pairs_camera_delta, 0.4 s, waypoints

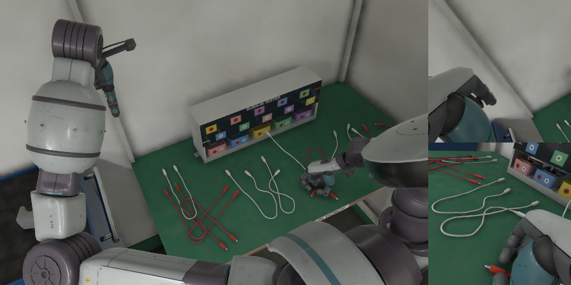R 389 192 1407, -6 85 52, -82 -34 46, 7, tips 24 39 133, 26 78 135, 9 55 92. L -280 -126 952, 8 68 73, 43 63 -64, 84, tips 22 14 152, 22 -126 154, 8 -55 93. Base. Camera 1190, -8 -68 -73

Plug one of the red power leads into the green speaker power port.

R: position x=+0 y=+6 z=+7 rotation rx=+0.1 ry=+0.0 rz=+0.0 grip=+1 thumb thumb_x=+0 thumb_y=+0 thumb_z=+0 index index_x=+0 index_y=+0 index_z=+0 middle middle_x=+0 middle_y=+0 middle_z=+0 | L: position x=+0 y=+0 z=+0 thumb thumb_x=+0 thumb_y=+0 thumb_z=+0 index index_x=+0 index_y=-4 index_z=-2 middle middle_x=+0 middle_y=+1 middle_z=+0 | base forward=+0 left=+0 turn_left=+0.0
